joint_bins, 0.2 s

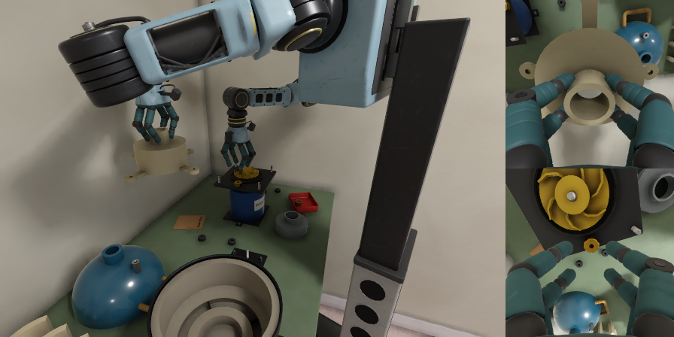R joints 46 14 -75 93 48 -93 -108, 390 6 251, 0 0 -100, -100 0 0, 35, tips 19 -26 131, 19 25 131, -19 25 131, -19 -25 131. L joints 61 54 -62 106 75 -98 -34, 466 246 396, 0 0 -100, -17 99 0, 30, tips 18 23 130, 19 -23 130, -19 -24 130, -19 24 130. Torso joints 930. Base. Camera -152 631 594, 56 -73 -40, -80 -61 -1

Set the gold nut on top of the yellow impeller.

128 121 118 116 127 139 103 81 128 128 128 128 128 128 128 128 128 128 128 128 128 128 128 128 128 128 128 33 128 128 128 128 128 128 128 128 128 128 128 128 128 128 128 128
